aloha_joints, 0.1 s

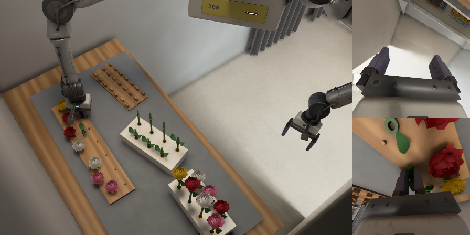R joints 52 66 -124 78 80 -21 9, 281 -551 867, 0 -1 -100, 27 -96 0, 15. L joints 46 71 -115 120 5 -39 71, 253 337 956, 31 -14 -94, -42 -91 0, 94. Torso joints 609. Base. Camera 1001 1 2131, -53 -10 -84, -22 98 2
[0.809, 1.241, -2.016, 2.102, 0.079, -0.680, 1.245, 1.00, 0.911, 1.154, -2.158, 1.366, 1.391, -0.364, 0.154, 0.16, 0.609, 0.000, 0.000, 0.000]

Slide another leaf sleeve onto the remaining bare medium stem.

[0.809, 1.242, -2.016, 2.103, 0.080, -0.680, 1.244, 1.00, 0.982, 1.239, -2.144, 1.519, 1.259, -0.451, 0.223, 0.11, 0.609, 0.000, 0.000, 0.000]
